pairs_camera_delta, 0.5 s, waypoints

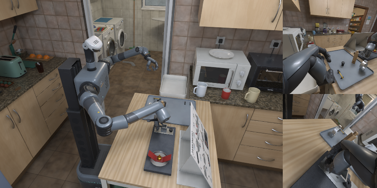R 110 231 1341, 0 83 56, -5 -56 83, 20, tips 16 28 123, 25 64 125, 6 65 125, -13 40 66. L 95 -202 1683, -9 99 -11, -95 -5 31, 12, tips 17 -26 108, 26 -66 109, 6 -44 74, -13 -40 66. Base. Camera 1005, 0 -83 -56

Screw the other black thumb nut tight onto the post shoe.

R: position x=+0 y=+0 z=+1 rotation rx=+0.4 ry=+30.8 rz=+20.9 grip=+6 thumb thumb_x=+1 thumb_y=-4 thumb_z=+0 index index_x=+0 index_y=+3 index_z=+0 middle middle_x=+0 middle_y=+2 middle_z=+0 ring ring_x=+0 ring_y=+0 ring_z=+1 | L: position x=+0 y=+0 z=-1 rotation rx=+0.0 ry=+0.0 rz=-0.1 grip=-1 thumb thumb_x=+0 thumb_y=+0 thumb_z=+0 index index_x=+0 index_y=+0 index_z=+0 middle middle_x=+0 middle_y=+0 middle_z=+0 ring ring_x=+0 ring_y=+0 ring_z=-1 | base forward=+0 left=+0 turn_left=+0.0
